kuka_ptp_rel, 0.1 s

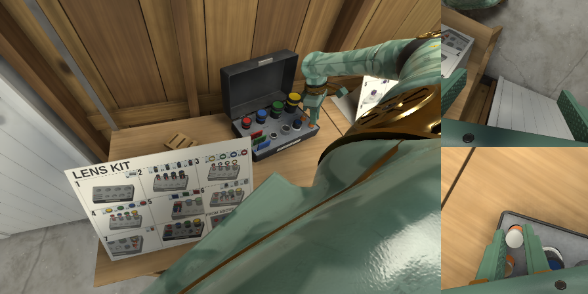R joints 32 82 -62 68 111 -88 -1, 242 -662 887, -33 -8 -94, -25 97 0, 21. L joints 80 62 -66 127 139 -131 94, 363 267 1127, -1 1 -100, 30 95 1, 110. Torso joints 418. Base. Head -42 55. Camera 95 -49 1444, 43 -38 -82, -67 -74 0

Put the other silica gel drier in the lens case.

R: PTP_REL {A1 -0.01, A2 -0.48, A3 0.01, A4 -0.67, A5 -0.19, A6 0.13, A7 -0.30}
R: GRIP(0.0)
